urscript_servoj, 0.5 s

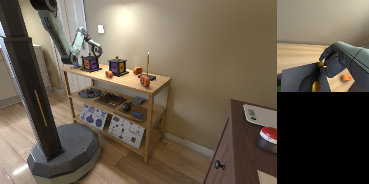R joints -35 16 117 -38 -113 47, 542 193 936, 1 0 -100, 83 -55 1, 15, tips 10 38 147, 31 77 150, 6 68 146, -13 52 68. Torso joints 622. Base. Camera -275 -1096 1185, 69 59 -42, 66 -75 3
servoj([-0.6151, 0.2868, 2.0442, -0.6596, -1.9667, 0.8265])
rq_move(222)
set_thumb([0.010, 0.038, 0.147])
set_index([0.031, 0.077, 0.150])
set_middle([0.006, 0.068, 0.146])
set_ring([-0.013, 0.052, 0.068])
set_torso([0.622])
set_base([0.000, 0.000, 0.0000])

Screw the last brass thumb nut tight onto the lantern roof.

servoj([-0.4845, 0.2045, 2.1682, -0.3009, -1.7802, 0.3498])
rq_move(189)
set_thumb([0.020, 0.032, 0.149])
set_index([0.030, 0.081, 0.150])
set_middle([0.008, 0.081, 0.150])
set_ring([-0.013, 0.049, 0.078])
set_base([0.000, 0.000, 0.0002])
